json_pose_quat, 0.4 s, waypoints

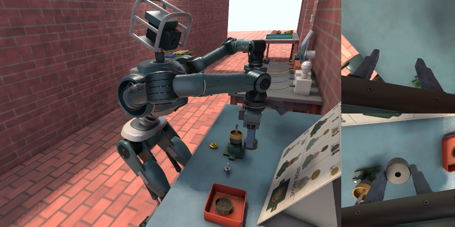R 495 -155 141, 0 0 -100, 10 -99 0, 45. L 405 245 188, 1 -1 -100, 79 -61 1, 69. Base. Camera 619 -831 544, -50 76 -41, 85 53 -5
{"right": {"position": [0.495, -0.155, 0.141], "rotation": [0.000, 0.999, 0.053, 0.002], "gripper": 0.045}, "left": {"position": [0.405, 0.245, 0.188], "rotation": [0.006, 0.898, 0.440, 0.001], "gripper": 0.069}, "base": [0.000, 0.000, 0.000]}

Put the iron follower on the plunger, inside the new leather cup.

{"right": {"position": [0.456, -0.101, 0.181], "rotation": [0.000, 0.999, 0.053, -0.001], "gripper": 0.035}, "left": {"position": [0.404, 0.245, 0.188]}}
